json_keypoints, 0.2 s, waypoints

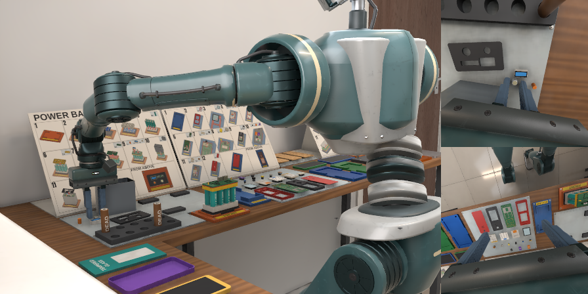R 347 -140 217, 0 0 -100, 0 100 0, 110. L 521 395 21, 0 0 -100, 18 98 0, 21. Base. Camera -625 949 402, 75 -64 -17, -65 -76 -2
{"right": {"points": [346.8, -140.2, 336.6, 346.8, -205.2, 216.6, 346.8, -75.2, 216.6]}, "left": {"points": [521.4, 395.7, 141.5, 524.7, 415.5, 21.4, 517.3, 375.3, 21.6]}, "base": [0.0, 0.0, 0.000]}

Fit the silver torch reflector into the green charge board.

{"right": {"points": [346.8, -140.0, 336.7, 346.9, -205.0, 216.7, 346.8, -75.0, 216.7]}, "left": {"points": [521.3, 395.7, 135.5, 524.7, 415.5, 15.4, 517.3, 375.3, 15.6]}, "base": [0.1, 0.0, 0.000]}
